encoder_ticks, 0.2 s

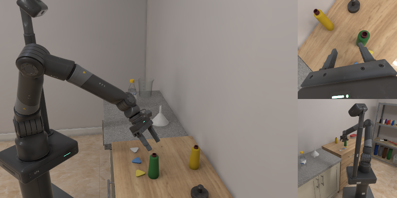R joints 21 29 59 113 -81 37 -96, 634 237 982, 63 7 -77, 11 -99 -1, 69. Camera 1120 -534 1579, -51 77 -39, 83 56 3
2281,2381,2717,3334,1125,2471,958,69

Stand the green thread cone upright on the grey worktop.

2284,2380,2717,3336,1124,2469,958,69
